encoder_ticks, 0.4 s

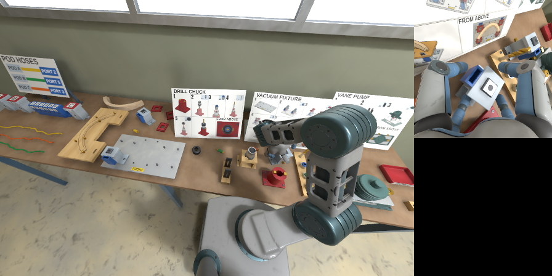R joints 67 -103 26 124 45 33 173, 461 -164 897, 20 -58 -79, -94 -33 0, 91, tips 0 -55 158, 55 0 157, 0 55 158, -55 0 158. Torso joints 585. Base. Head 10 54. Camera 12 175 1548, 58 10 -81, 17 -99 0
2807,881,2348,3458,2555,2423,4011,91,0,-55,158,55,0,157,0,55,158,-55,0,158,585,0,0,2048,2159,2660

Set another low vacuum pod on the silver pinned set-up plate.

2807,881,2347,3459,2555,2423,4011,67,0,-45,158,46,0,157,0,45,158,-45,0,158,585,0,0,2048,2159,2660
